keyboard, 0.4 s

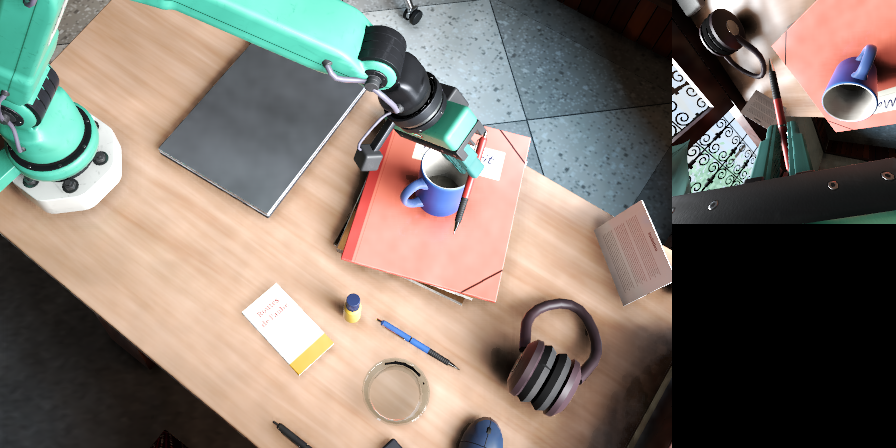R 174 773 450, 57 81 -12, -59 51 63, 10. Camera 1724, 1 90 43, 100 -1 0

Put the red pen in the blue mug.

> d19 f6 w55 i19 e21 l6 x10
